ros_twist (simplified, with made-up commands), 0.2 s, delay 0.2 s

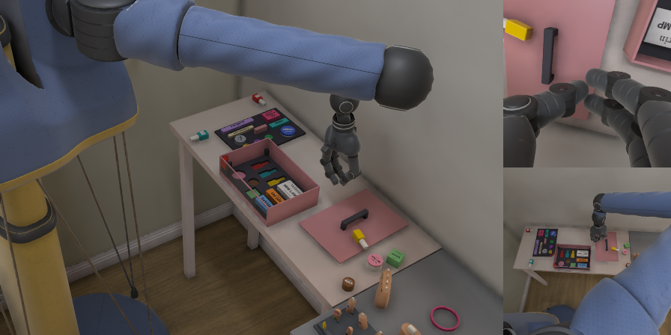R 652 -422 136, 6 -8 -100, -4 100 -8, 0, tips 0 -10 177, 15 7 178, -15 7 178. Camera -454 -1245 1325, 51 56 -65, 76 -65 4

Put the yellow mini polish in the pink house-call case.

twist: {linear: {x: -0.059, y: -0.166, z: 0.089}, angular: {x: 0.01, y: 0.13, z: 1.08}}
gripper: {position: 0.033}
thumb: {thumb_x: 0.000, thumb_y: -0.031, thumb_z: 0.000}
index: {index_x: 0.000, index_y: 0.036, index_z: 0.003}
middle: {middle_x: 0.000, middle_y: 0.041, middle_z: -0.001}
